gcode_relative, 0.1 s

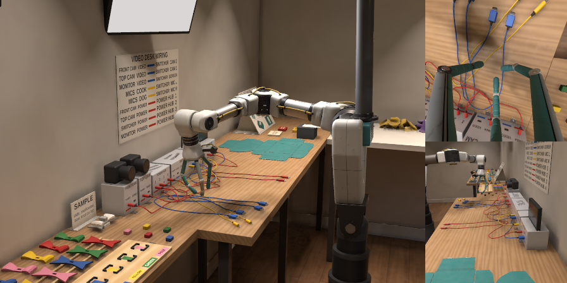R 576 -63 89, -8 -22 -97, 39 89 -24, 41, tips 0 -41 200, 17 10 199, -17 10 199. Base. Camera -145 1704 717, 35 -91 -22, -93 -36 0

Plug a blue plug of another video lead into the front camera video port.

G91 G1 X-16.3 Y0.0 Z-4.2 A1.7 B-1.0 C-9.9 S40.9
